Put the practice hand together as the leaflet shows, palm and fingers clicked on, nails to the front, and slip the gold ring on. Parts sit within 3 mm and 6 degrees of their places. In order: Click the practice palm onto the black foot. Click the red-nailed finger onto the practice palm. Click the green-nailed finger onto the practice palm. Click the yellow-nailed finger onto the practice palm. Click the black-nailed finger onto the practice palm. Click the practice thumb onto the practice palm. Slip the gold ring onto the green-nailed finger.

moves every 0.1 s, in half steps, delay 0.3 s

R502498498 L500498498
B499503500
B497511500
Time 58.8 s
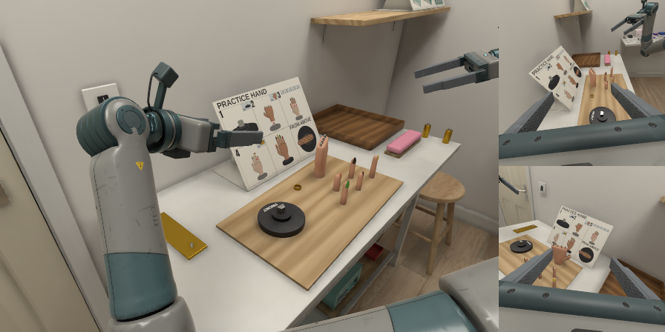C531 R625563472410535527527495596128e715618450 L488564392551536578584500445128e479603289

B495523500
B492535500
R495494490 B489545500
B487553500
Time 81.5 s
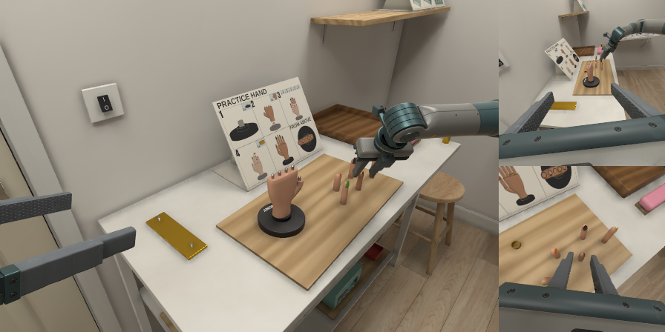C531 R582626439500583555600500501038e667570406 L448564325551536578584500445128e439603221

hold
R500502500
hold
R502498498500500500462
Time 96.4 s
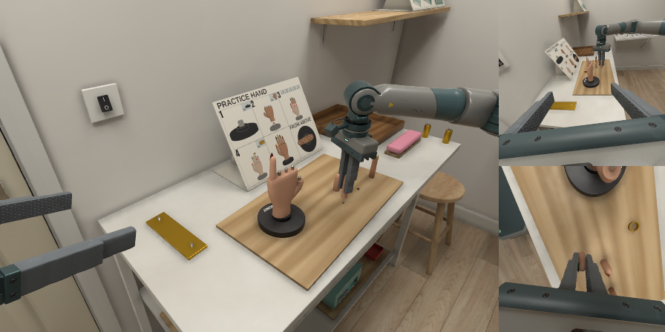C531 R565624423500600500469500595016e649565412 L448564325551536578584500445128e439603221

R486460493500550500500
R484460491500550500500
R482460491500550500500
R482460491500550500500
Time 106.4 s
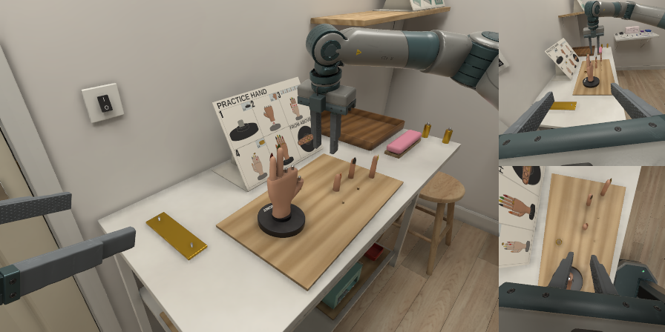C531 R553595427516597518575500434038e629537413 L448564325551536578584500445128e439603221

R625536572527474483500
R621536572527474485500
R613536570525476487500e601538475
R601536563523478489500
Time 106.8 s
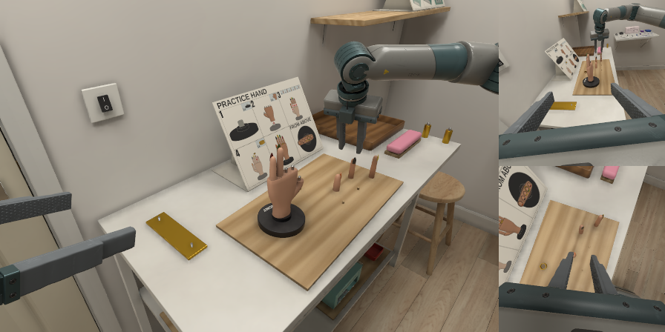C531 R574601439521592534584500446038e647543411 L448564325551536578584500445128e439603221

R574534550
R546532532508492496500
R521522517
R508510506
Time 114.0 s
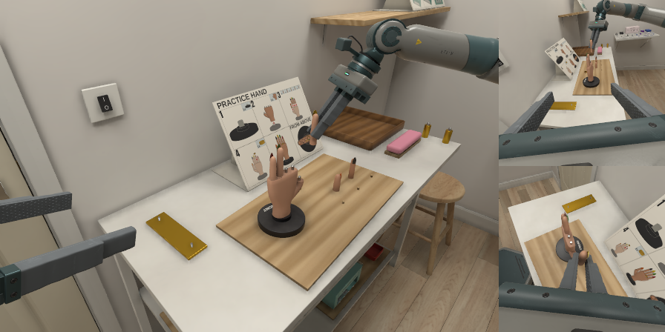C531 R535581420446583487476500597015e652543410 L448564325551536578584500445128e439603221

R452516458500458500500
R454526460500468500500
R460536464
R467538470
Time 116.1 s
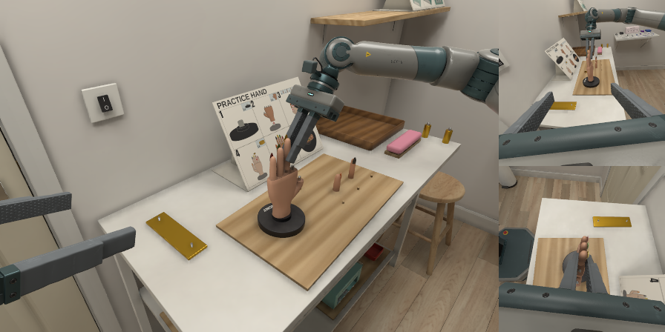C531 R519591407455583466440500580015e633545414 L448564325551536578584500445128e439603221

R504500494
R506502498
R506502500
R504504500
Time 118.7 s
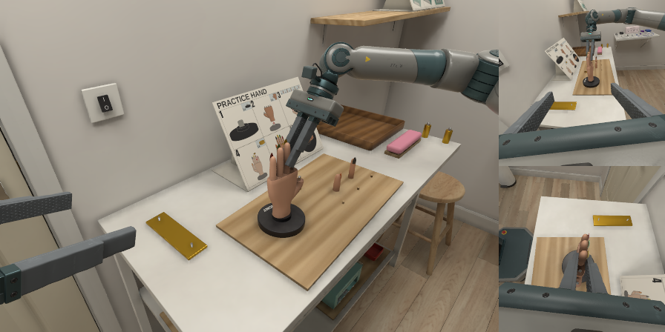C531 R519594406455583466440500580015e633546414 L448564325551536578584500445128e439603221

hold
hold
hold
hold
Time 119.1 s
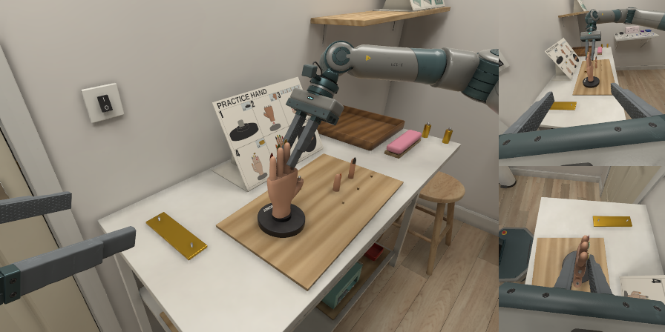C531 R519593406455583466440500580025e633545414 L448564324551536578584500445128e439603221

hold
hold
hold
R502498500
R504498500
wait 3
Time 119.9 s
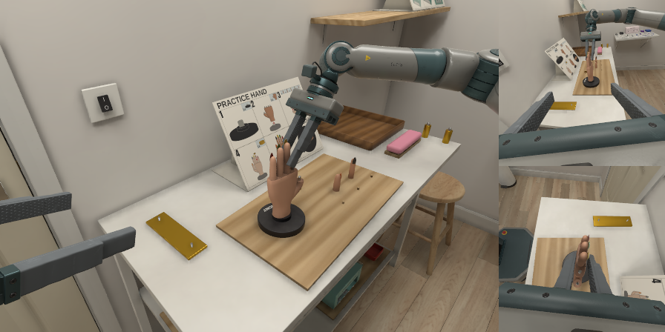C531 R519593406455583466440500580025e633545414 L448564325551536578584500445128e439603221

R516484509
R531472522
R552462539502504498500
R566464549504508494512
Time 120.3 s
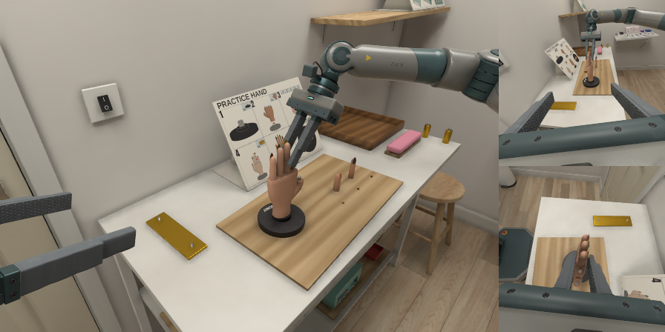C531 R519593407455583466440500580025e633545414 L448564325551536578584500445128e439603221

R585478566509514486500
R596494579513520479500e545480488
R608508590515526473500
R612518592517528471500
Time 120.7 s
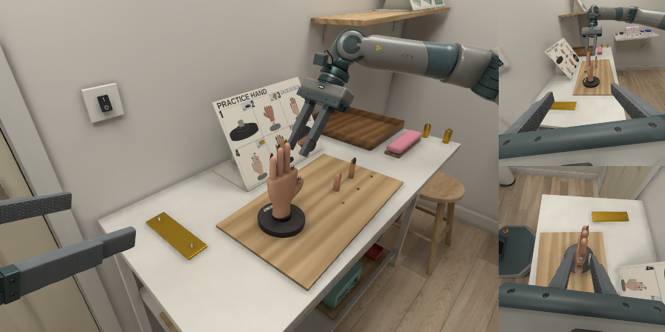C531 R529587414456584470443500582037e640544413 L448564325551536578584500445128e439603221

R614526592518530469500
R614532592516530469500
R610540590514530469500
R608546590512530467500e512500497
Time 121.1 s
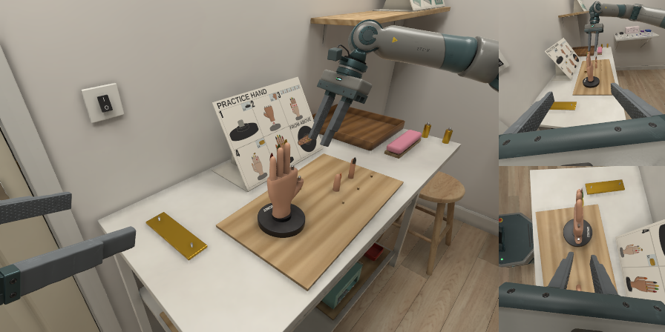C531 R549591431468593485458500591037e649542410 L448564325551536578584500445128e439603221

R604554587512528467500e506502498
R600560585510528466500e496502502
R594568579510528468500
R583572570507526470500
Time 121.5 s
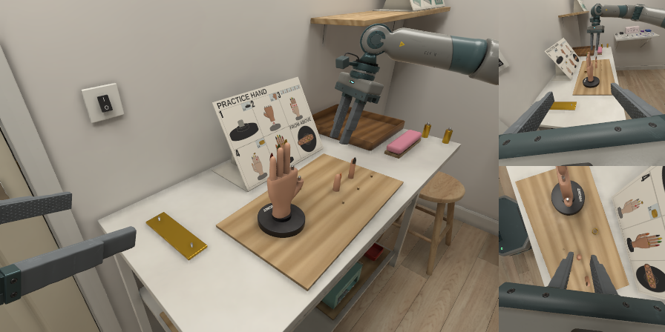C531 R567598446483598495474500597037e653543409 L448564325551536578584500445128e439603221

R560566551505518478500
R535556530503510486500
R515534513
R506516502
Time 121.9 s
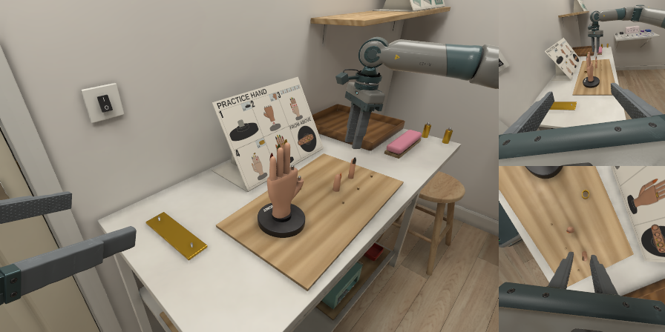C531 R579609456497600499486501599037e652545410 L448564325551536578584500445128e439603221

hold
hold
hold
hold
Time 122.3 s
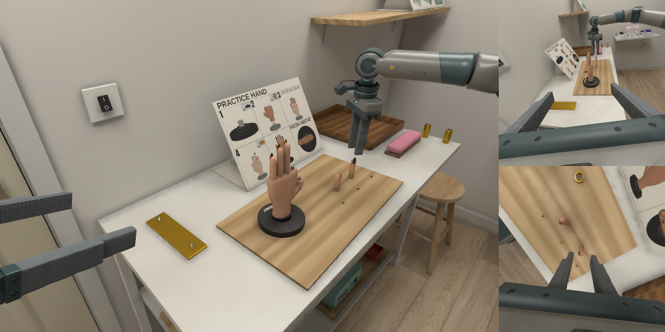C531 R581613458500600500488500599037e652546410 L448564325551536578584500445128e439603221

hold
hold
R498498496
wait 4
R502514498
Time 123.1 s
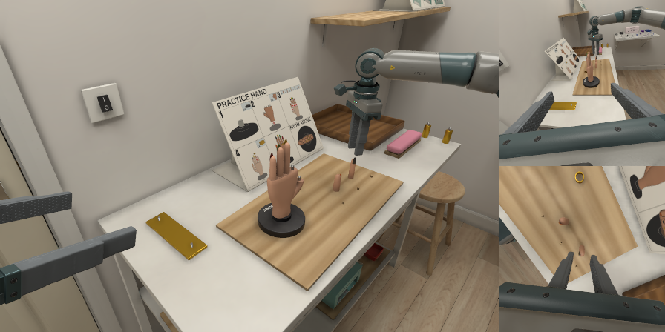C531 R580614458500600500488500599037e652546410 L448564325551536578584500445128e439603221

R502532498
R504556498
R502570498
R502572498
R502564498
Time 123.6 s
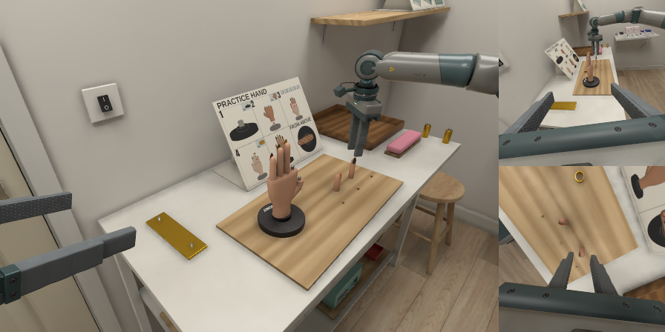C531 R581617458500600500488500599037e652548411 L448564325551536578584500445128e439603221

R502548498
R502534498e492508504
R500520498e494504502
Re492496502
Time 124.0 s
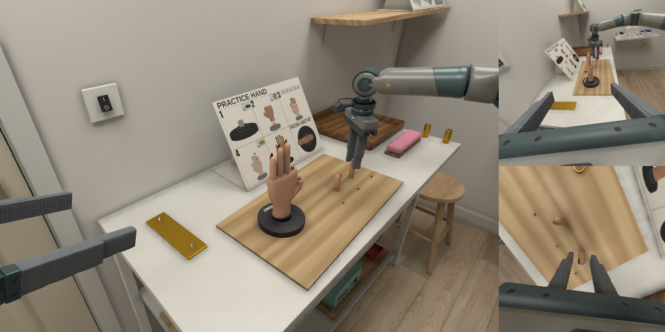C531 R581629458500600500488500599037e652552411 L448564325551536578584500445128e439603221

hold
hold
hold
R500498498500500500462
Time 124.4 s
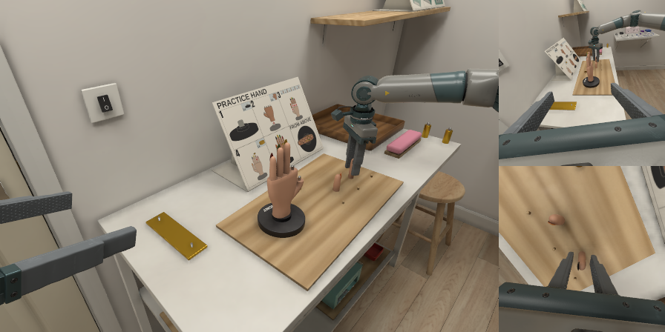C531 R581632458500600500488500599037e651552411 L448564325551536578584500445128e439603221

hold
hold
hold
hold
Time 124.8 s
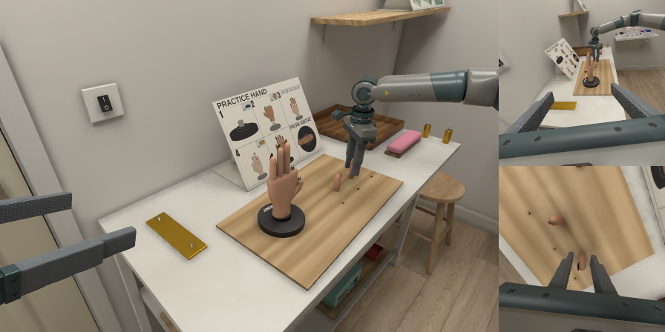C531 R581632458500600500488500599016e651552411 L448564325551536578584500445128e439603221

hold
R502478498
R500458498500502500500
R498438496502508500500
R494434492500518500500
R491436488500530500500
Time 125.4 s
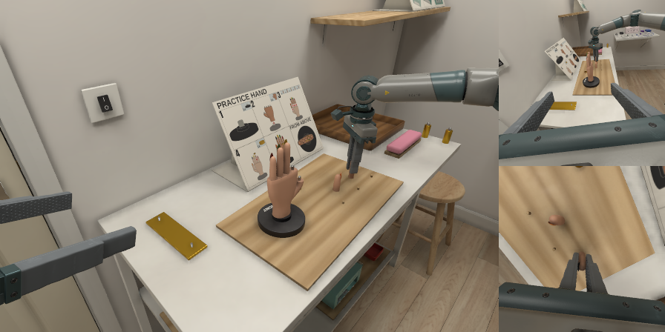C531 R581630458500600500488500599016e652551411 L448564325551536578584500445128e439603221

R485442483500540500500
R481446481500546500500
R477448479500550500500
R475450477500550500500
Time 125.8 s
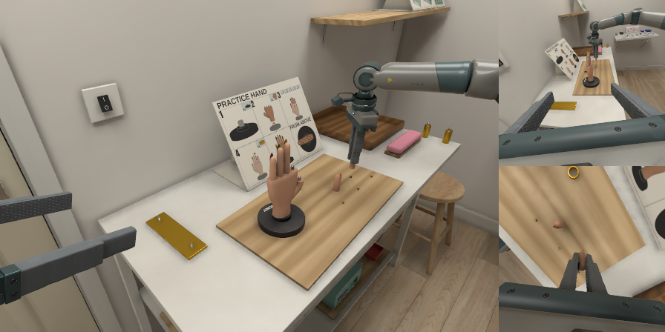C531 R579619456500600500506500600016e652548411 L448564325551536578584500445128e439603221

R473452475500550500500
R473452473500550500500
R473454473498550500500
R471454473498550500500e476472501
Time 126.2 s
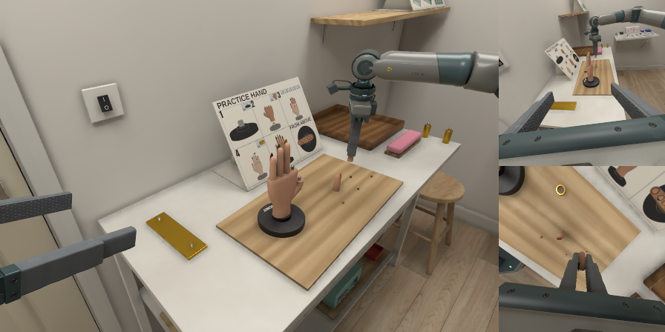C531 R575612453500600500531500595016e650545411 L448564325551536578584500445128e439603221

R471456473500550500500
R469456472500550500500
R471458471500550500500
R469458470500550500500
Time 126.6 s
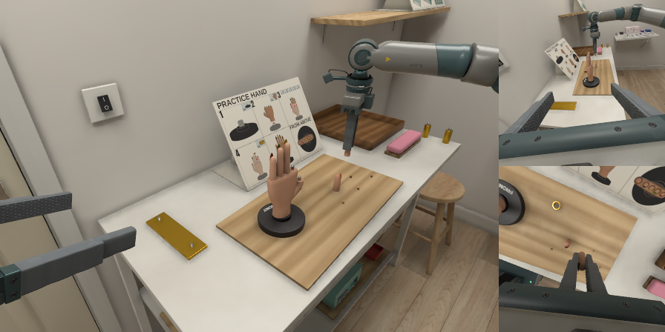C531 R570604449500600500557500582016e647541411 L448564325551536578584500445128e439603221

R467458470500550500500
R467460470500550500500
R466460468500550500500
R466462468500550500500
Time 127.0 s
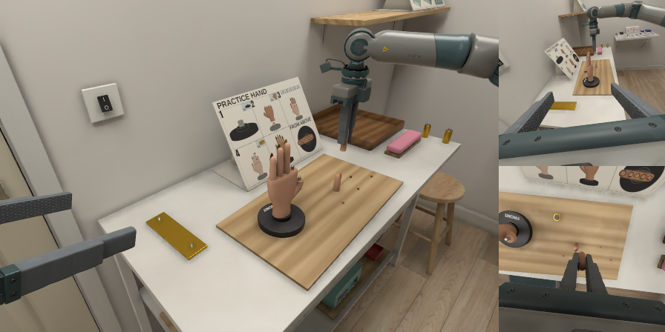C531 R565598445500600500578500563016e644537411 L448564325551536578584500445128e439603221

R466464466500552500500e468470496
R466466466500552500500
R464466466500550500500
R464470466500550500500
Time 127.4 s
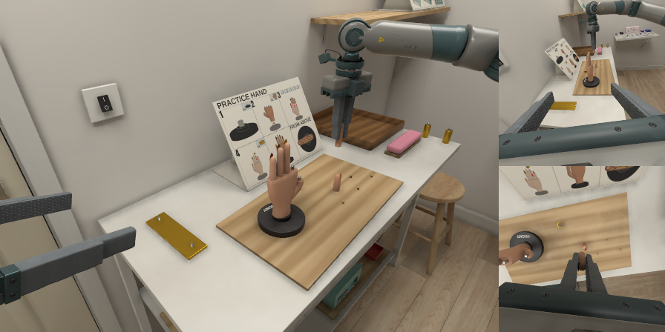C531 R559592440500600501593500538016e639533410 L448564325551536578584500445128e439603221

R462470464498550500500
R462474464498550502500
R462474464500550502500
R462478462500550500500
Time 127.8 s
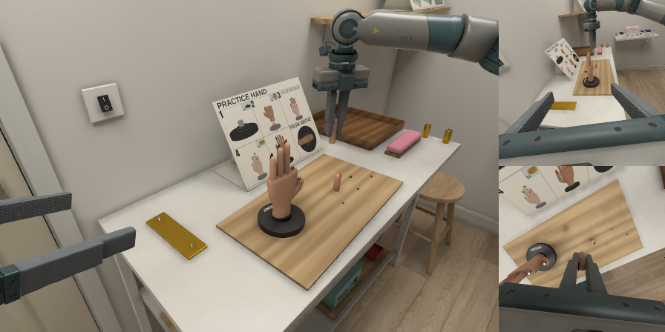C531 R553587435500600501600500509016e634529410 L448564325551536578584500445128e439603221

R460480462500550500500
R460482462500550500500e458472492
R458484462500550500500
R458486460500550500500
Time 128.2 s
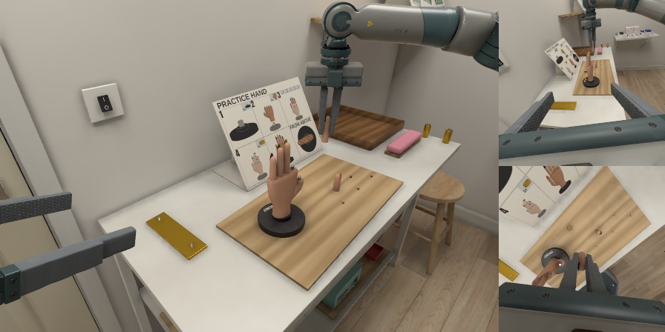C531 R545583428500600500597500477016e629525409 L448564325551536578584500445128e439603221

R458490460500550500500
R458494460500550500500
R458498462500550502500
R460500462500550502500
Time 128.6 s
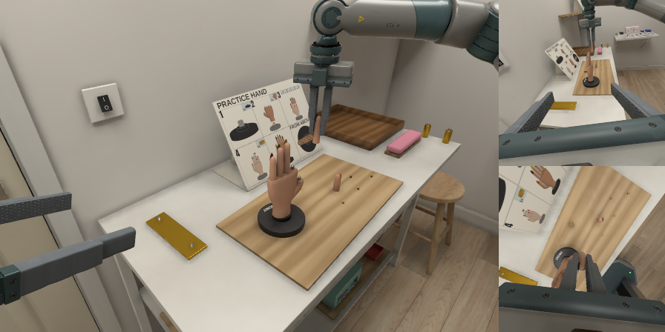C531 R538581422500600501586500450016e623520407 L448564324551536578584500445128e439603221

R460504462500548502500
R460514462500542500500
R460524462500532500500
R464536468
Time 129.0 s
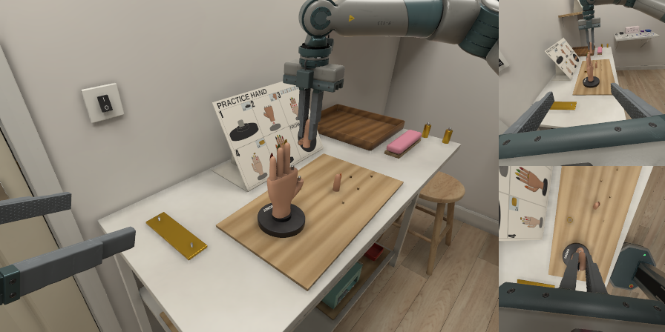C531 R532581417500600501571501430016e617518406 L448564325551536578584500445128e439603221

R469538474
R481528483
hold
R500502496500502502500
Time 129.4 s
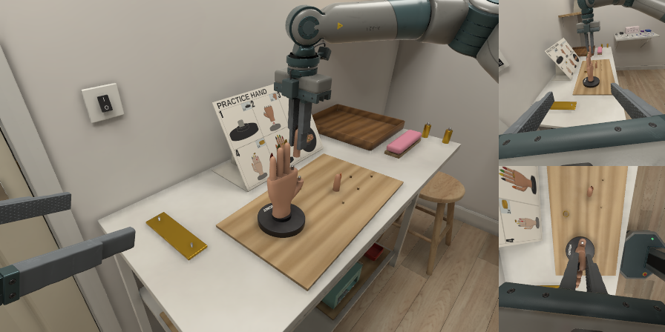C531 R525586411500600501561500421016e611518406 L448564324551536578584500445128e439603221

hold
hold
hold
R502502500498500498500
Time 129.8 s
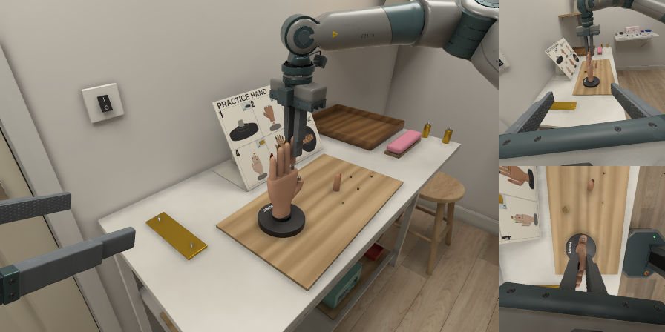C531 R524588410500600501560501420016e610519406 L448564324551536578584500445128e439603221

R504506502
R504510502
R504512502
R502510500
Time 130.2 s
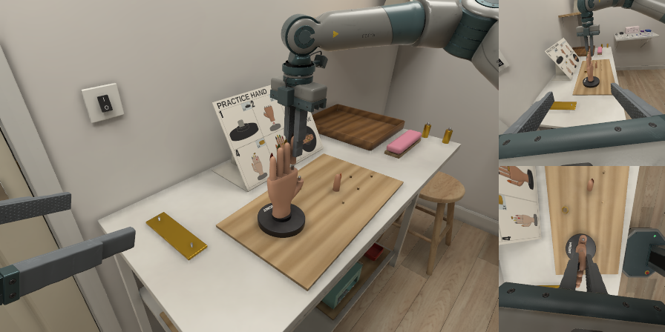C531 R524589410500600500560500420016e609519406 L448564324551536578584500445128e439603221

R500506498
R502504496
R504502496
R506502498
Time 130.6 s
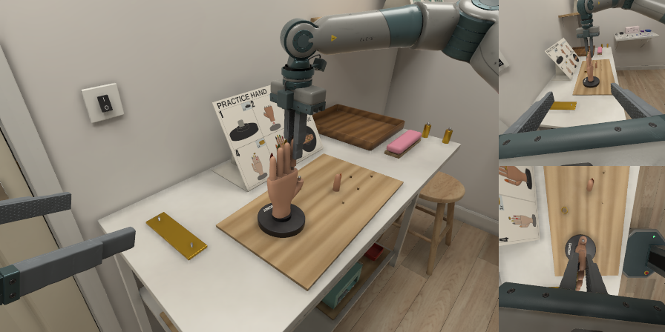C531 R524591411501600500560499420016e609520406 L448564324551536578584500445128e439603221

R506502502
R502502504e492500500
R498500502e488496497
R498500498
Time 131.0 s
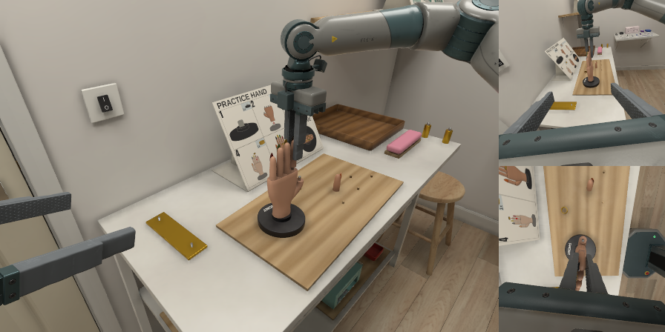C531 R525591411500600500560500420016e610520406 L448564324551536578584500445128e439603221

R498500496
R500502498
R502502498
R504502500
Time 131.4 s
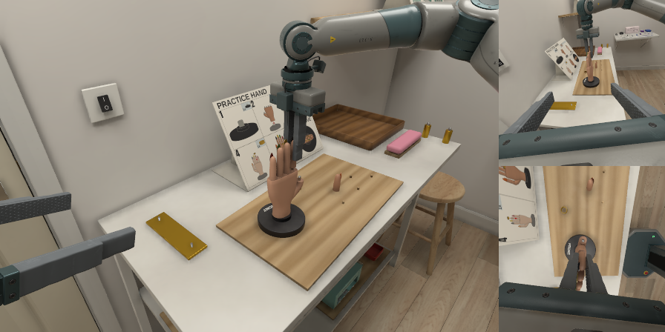C531 R524592411501600500560499420016e609519406 L448564324551536578584500445128e439603221

hold
hold
R502498498
hold
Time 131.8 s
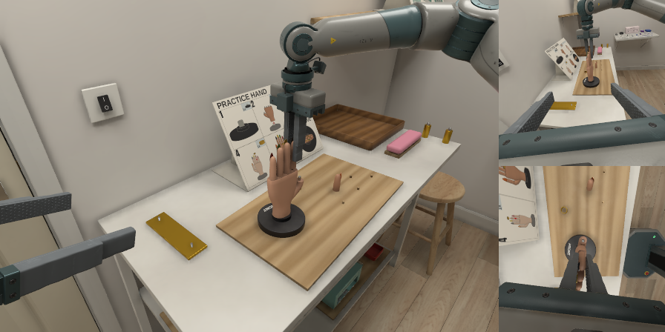C531 R524592411501600500560499420016e609519406 L448564324551536578584500445128e439603221

hold
R502504498
R502510500
R502516500
R502518500
R502520500
R502524500
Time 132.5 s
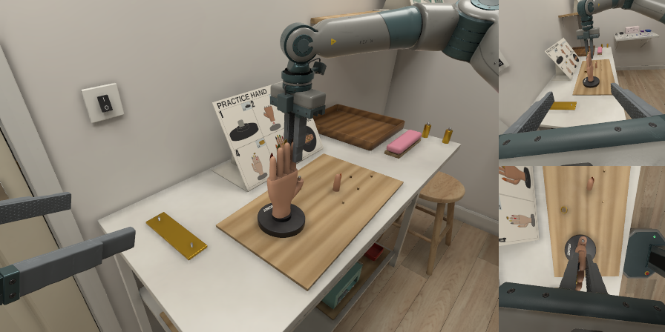C531 R524593411501600500560500420016e609520407 L448564324551536578584500445128e439603221

hold
R502520500
R502514500
R502506500
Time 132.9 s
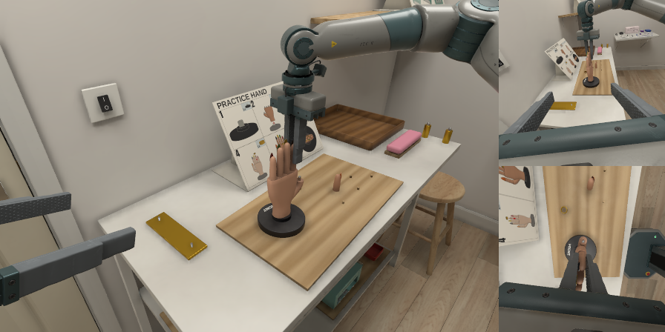C531 R524594411501600500560500420016e609520407 L448564324551536578584500445128e439603221

R502498500
R502494500
hold
R502492498
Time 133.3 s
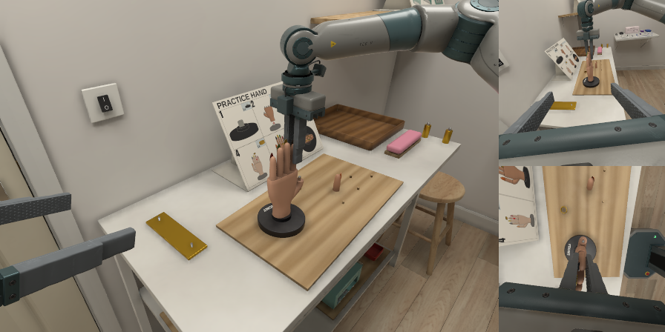C531 R524594411501600500560499420016e609520407 L448564324551536578584500445128e439603221

hold
hold
R502492498500500502510
hold
hold
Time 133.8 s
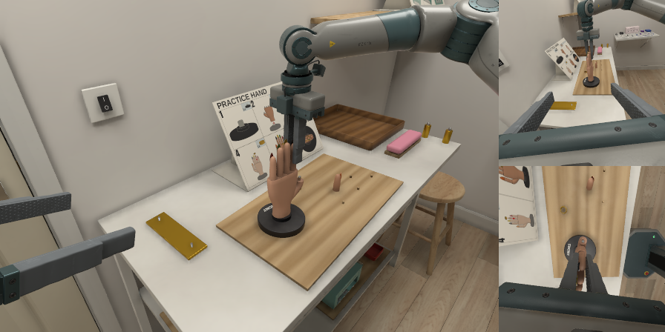C531 R524594411501600500560499420016e609520407 L448564325551536578584500445128e439603221

hold
R502502500
hold
hold
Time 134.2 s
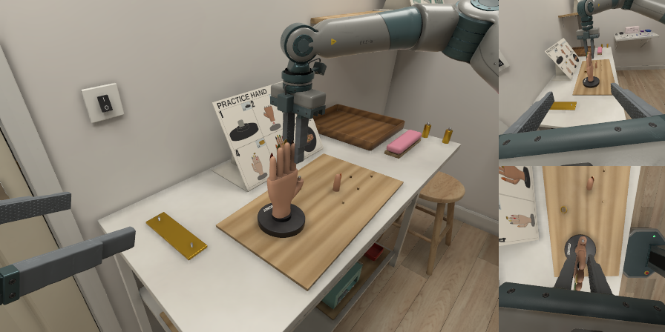C531 R525592410500600500560499420026e610520407 L448564324551536578584500445128e439603221

hold
hold
hold
hold
R504500500
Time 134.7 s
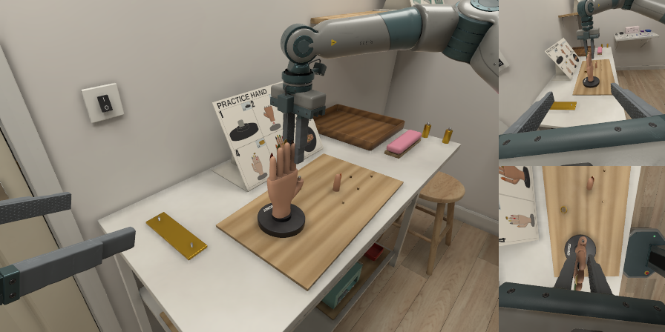C531 R525593411500600499560499420026e610520407 L448564324551536578584500445128e439603221

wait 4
R515484511
R531472522
R545462530502496498500
R554464533504492494512
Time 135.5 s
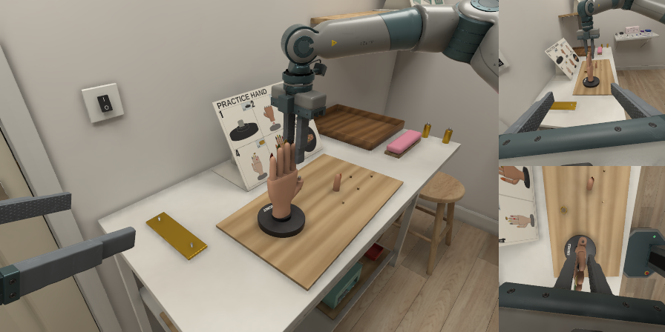C531 R525593411500600499560499420026e610520407 L448564324551536578584500445128e439603221

R560474535511482489500
R566486537515474485500
R572502538517468483500
R576514538519466481500e532498500
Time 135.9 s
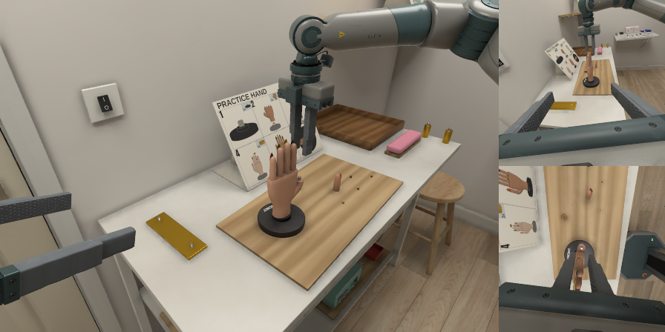C531 R532588416502600501562499422038e616519407 L448564324551536578584500445128e439603221

R574526536521464481500
R570536534523462481500
R565544529525462483500
R561550527525462485500
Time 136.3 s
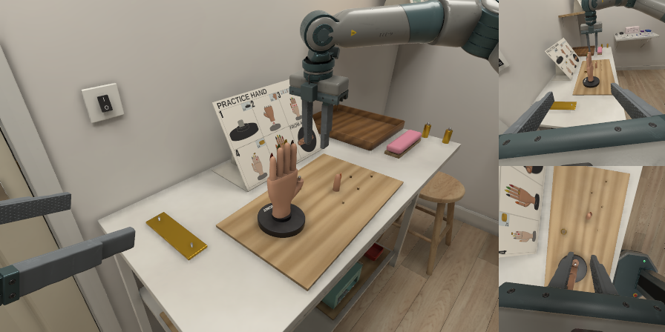C531 R545589423511598513577500436038e622519407 L448564324551536578584500445128e439603221

R555556525525462487500
R549560524525462487500
R543564522527462489500
R537566524526464491500e533552516
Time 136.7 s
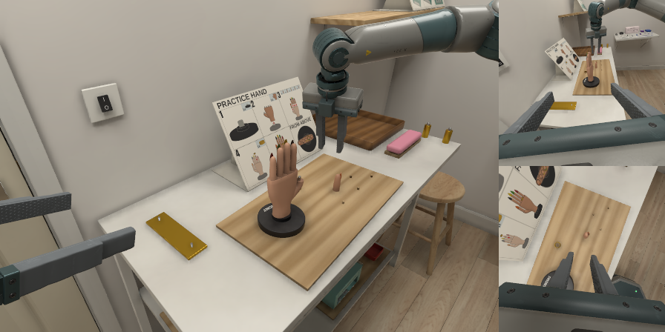C531 R554596427515595528588500452038e629522408 L448564324551536578584500445128e439603221

R529564523526466493500e531556516
R523560523524470495500e525558515
R515552521518476497500e521554513
R509546516510484499500e515554513
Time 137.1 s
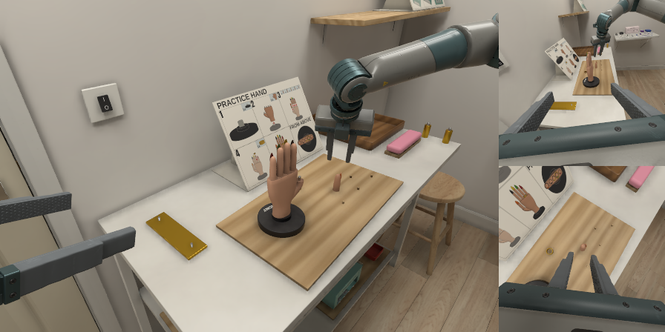C531 R561608432513588547597500474038e635529410 L448564324551536578584500445128e439603221

R505530512
hold
R502502502502500500500
hold
